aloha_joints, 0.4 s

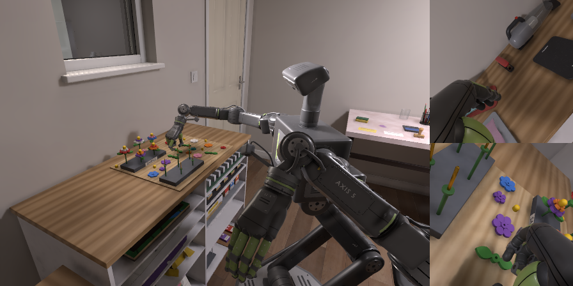R joints 74 64 -66 60 108 -77 -60, 528 -466 46, -3 -5 -100, 63 78 -6, 19, tips 17 23 106, 17 69 108, 6 44 74, -10 40 66, -21 39 59. L joints 86 93 -47 124 76 -108 62, 336 454 236, 0 0 -100, -77 -64 0, 96, tips 15 12 123, 21 -106 124, 4 -106 125, -13 -107 122, -28 -104 102. Torso joints 363. Base. Camera 449 826 637, -10 -91 -40, -99 10 1
[1.500, 1.622, -0.827, 2.167, 1.327, -1.878, 1.075, 1.00, 0.015, 0.012, 0.123, 0.021, -0.106, 0.124, 0.004, -0.106, 0.125, -0.013, -0.107, 0.122, -0.028, -0.104, 0.102, 1.297, 1.118, -1.153, 1.042, 1.879, -1.340, -1.040, 0.20, 0.017, 0.023, 0.106, 0.017, 0.069, 0.108, 0.006, 0.044, 0.074, -0.010, 0.040, 0.066, -0.021, 0.039, 0.059, 0.363, 0.000, 0.000, 0.000]

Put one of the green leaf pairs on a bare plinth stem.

[1.500, 1.623, -0.826, 2.168, 1.327, -1.878, 1.075, 1.00, 0.015, 0.012, 0.123, 0.021, -0.106, 0.124, 0.004, -0.106, 0.125, -0.013, -0.107, 0.122, -0.028, -0.104, 0.102, 1.259, 1.091, -1.134, 1.053, 1.897, -1.255, -0.986, 0.15, 0.017, 0.026, 0.106, 0.017, 0.067, 0.108, 0.006, 0.044, 0.074, -0.010, 0.040, 0.066, -0.021, 0.038, 0.060, 0.363, 0.000, 0.000, 0.000]
